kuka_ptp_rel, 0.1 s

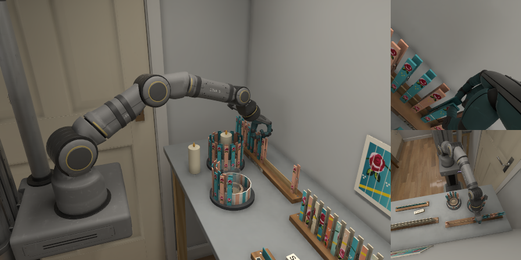R joints -21 58 -12 52 -1 34 18, 690 156 105, 0 0 -100, 100 1 0, 5, tips 14 28 91, 15 54 92, 5 36 62. Torso joints 586. Base. Camera 155 -752 634, 27 86 -43, 95 -31 -2

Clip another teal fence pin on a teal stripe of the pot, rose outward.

GRIP(0.0)
SET_thumb({thumb_x 0.0, thumb_y 5.5, thumb_z -2.9})
SET_index({index_x 0.0, index_y -4.9, index_z -3.0})
SET_middle({middle_x 0.0, middle_y -0.2, middle_z -1.4})
